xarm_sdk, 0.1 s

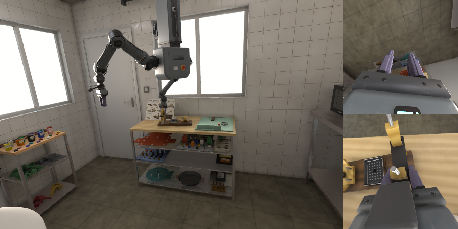R 414 -184 143, -46 54 -71, 76 65 0, 43. L 169 619 416, 0 0 -100, 100 0 0, 40. Base. Camera -1230 1140 655, 72 -64 -25, -68 -73 -7
right.set_servo_cartesian([414.0, -184.3, 142.9, -179.8, -45.0, 130.5])
right.set_gripper_position(391)
left.set_servo_cartesian([169.0, 619.5, 416.0, -180.0, -0.1, 89.9])
left.set_gripper_position(362)
base.move(0.0, 0.0, 0.0)

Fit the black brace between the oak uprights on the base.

right.set_servo_cartesian([414.0, -184.3, 139.9, -179.8, -45.1, 130.5])
right.set_gripper_position(301)
base.move(-0.1, 0.0, 0.0)
